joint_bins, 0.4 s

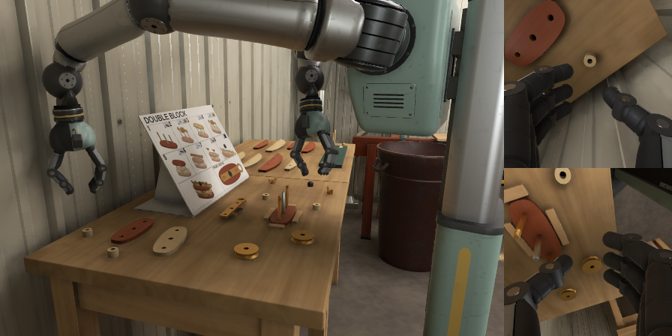R joints 100 13 -99 136 -61 4 30, 238 41 132, -19 22 -96, -98 -9 18, 32, tips 0 -26 145, 23 24 147, 0 24 147, -23 24 147. L joints 104 37 -125 53 -75 27 -14, 644 432 124, -2 -4 -100, 50 87 -4, 31, tips 0 25 145, 23 -24 146, 0 -24 146, -23 -24 146. Torso joints 766. Base. Camera -109 886 361, 52 -82 -24, -84 -54 0

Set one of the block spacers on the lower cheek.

153 106 104 136 130 122 127 66 128 128 128 128 128 128 128 128 128 128 128 128 128 128 128 128 128 128 128 63 128 128 128 128 128 128 128 128 128 128 128 128 127 128 128 128
